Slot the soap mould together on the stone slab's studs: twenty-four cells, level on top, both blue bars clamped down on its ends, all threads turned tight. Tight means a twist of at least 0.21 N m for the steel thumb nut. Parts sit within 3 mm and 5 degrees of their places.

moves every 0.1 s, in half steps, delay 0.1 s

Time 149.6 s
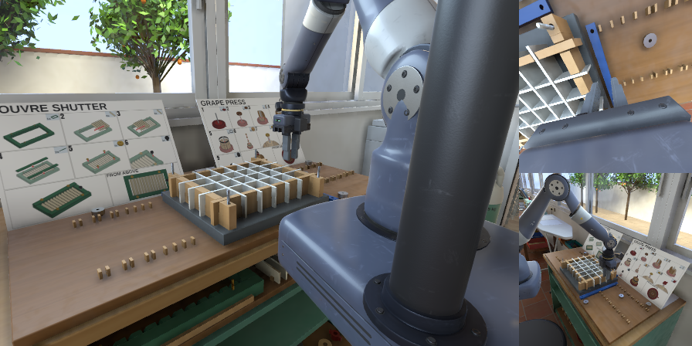C518 R525552461500600501576500565023e541434401

R516558508499498502500
R516568508
R511562505
R504546502
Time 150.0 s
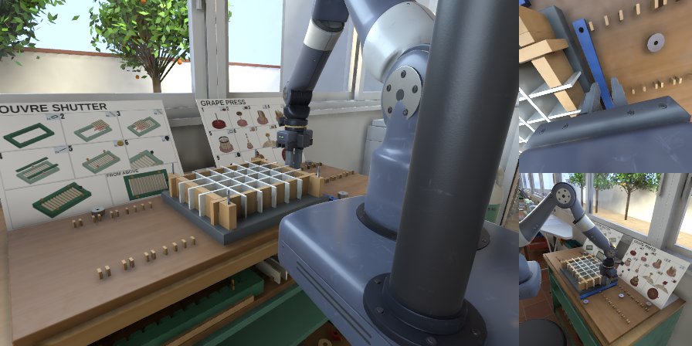C518 R528567463499600500576501566023e541443410

R501528498
R501516498
R504506500
R505506503
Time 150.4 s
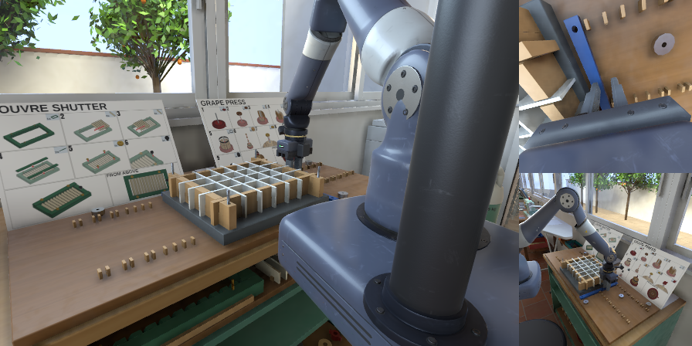C518 R528570463499600500576501566024e540445412

R507506504
R509506504
R509506504
R507504504
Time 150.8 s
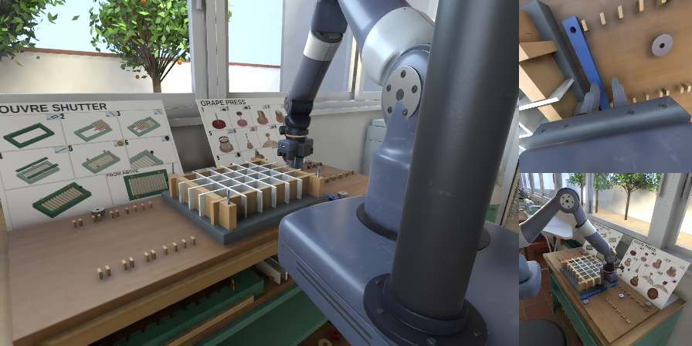C518 R529570464498600500575502566024e541446412

R507496504
R504488500
R495478493
R487474487
